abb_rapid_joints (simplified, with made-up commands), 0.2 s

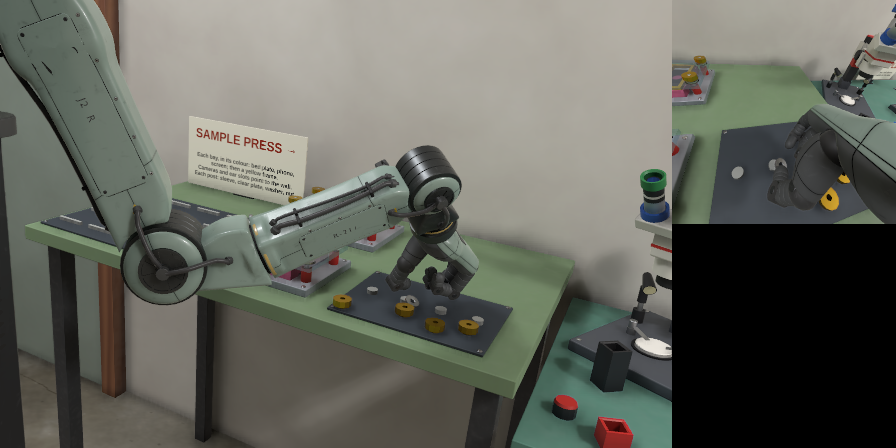R joints 62 16 99 29 -91 -4, 448 -403 27, 18 38 -91, 74 -66 -13, 19, tips 22 30 128, 23 83 130, 8 52 89, -13 48 80. Torso joints 601. Camera -491 -542 431, 91 27 -31, 31 -95 8
MoveAbsJ [62.1,16.4,99.0,28.6,-90.9,-4.0], v10, fine, tool0;
g_MoveTo 19.1;
Set_thumb [22.3,29.7,128.5];
Set_index [22.7,83.3,130.2];
Set_middle [8.2,52.5,89.3];
Set_ring [-13.4,48.2,79.5];
Set_torso [601.2];

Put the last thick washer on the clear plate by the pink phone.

MoveAbsJ [62.1,15.3,97.5,28.4,-88.3,-5.4], v100, fine, tool0;
g_MoveTo 19.0;
Set_thumb [22.3,30.2,128.6];
Set_index [22.4,82.7,130.0];
Set_middle [8.2,52.2,88.7];
Set_ring [-13.4,48.6,78.8];
